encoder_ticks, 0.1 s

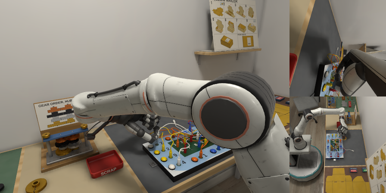R joints -22 28 80 -102 126 10, 587 -8 61, -53 -60 -59, 71 -70 7, 0, tips 24 52 155, 26 77 157, 9 62 94, -14 59 84, -31 58 76. Torso joints 296. Base. Camera 90 313 419, 84 -44 -31, -48 -88 -3
1793,2369,2961,884,3477,2158,0,24,52,155,26,77,157,9,62,94,-14,59,84,-31,58,76,296,0,0,2048

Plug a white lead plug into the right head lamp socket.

1799,2396,2930,873,3506,2099,0,24,55,153,27,74,156,9,62,94,-14,59,84,-30,58,76,296,0,0,2048
